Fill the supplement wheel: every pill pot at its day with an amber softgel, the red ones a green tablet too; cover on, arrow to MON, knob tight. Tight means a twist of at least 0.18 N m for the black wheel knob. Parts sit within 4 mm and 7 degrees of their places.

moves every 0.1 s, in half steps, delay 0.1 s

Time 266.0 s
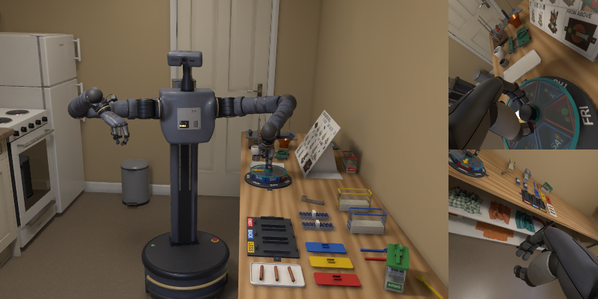C517 R393627682506600499589494456015t515532624i523562626m507562625r490540566l478539559e326609752 L559666732500600500494500400034t517478624i523428625m506429625r490460561l478460555e582599775

Lr500499503
Lt499500500r500500502l501501503
Lr500500502
L491490504500496500500
L477474507500490500500l500500501
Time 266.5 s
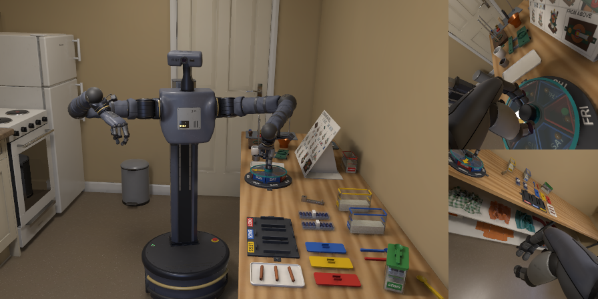C517 R393627682506600499589494456015t515532624i523562626m507562625r490540566l478539559e326609752 L559666732500600500494500400034t515478624i523428625m506429625r490460565l479461559e582599775

L447468513500478500500e496480500
L414470522500466500500
L389472523500456500500
L379472513500450500500e487484483
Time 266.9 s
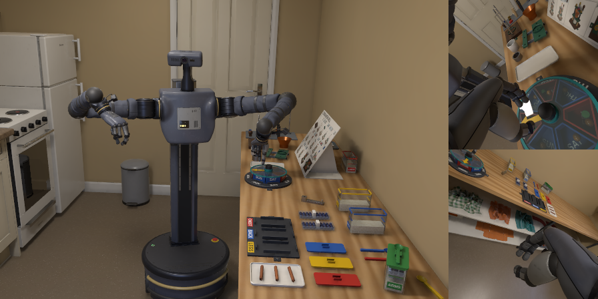C517 R393627682506600499589494456015t515532624i523562626m507562625r490540566l478539559e326608752 L548661734500600500509500400034t515478624i523428625m506429625r490460566l479461560e582596775

L379474492501448502500e477480468
L383472467501448502500e469480456
L395472441501448502500e459482447
L409474417501448502500e453484443
